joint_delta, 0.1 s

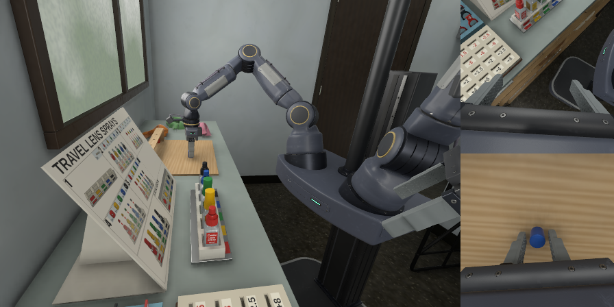R joints 50 38 34 93 -49 56 15, 453 -416 31, 0 -1 -100, -15 -99 1, 36. L joints 49 -3 8 106 21 74 -112, 336 351 234, 27 -52 -81, -89 -46 0, 110. Torso joints 528. Base. Camera 678 508 410, -38 -85 -37, -92 39 6

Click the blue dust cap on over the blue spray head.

R501500500500500501499478 B500500500
